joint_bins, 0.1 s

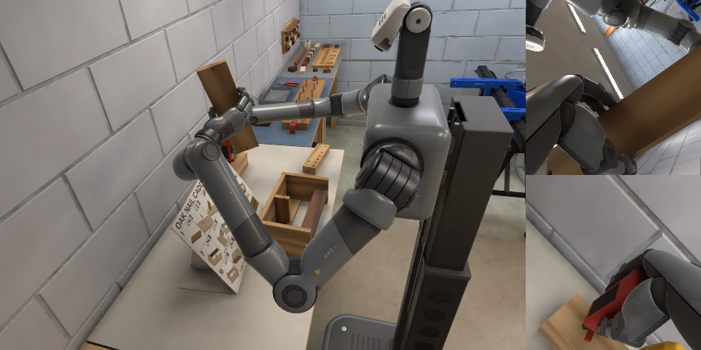R joints 32 55 -31 88 52 -52 15, 689 -334 165, 8 0 -100, 97 22 8, 35, tips 16 20 124, 26 71 125, 6 72 125, -14 66 121. L joints 29 27 4 119 130 -68 -125, 483 24 528, 44 -88 19, 89 40 -20, 69, tips 17 -4 124, 27 -89 125, 6 -90 124, -16 -90 121. Torso joints 776. Base. Camera 123 815 892, 28 -78 -57, -96 -28 -8

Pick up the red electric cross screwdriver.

128 128 128 128 128 128 128 54 128 128 128 128 128 128 128 128 128 128 128 128 128 128 128 128 128 128 128 144 128 128 128 128 128 128 128 128 128 128 128 128 128 128 128 128
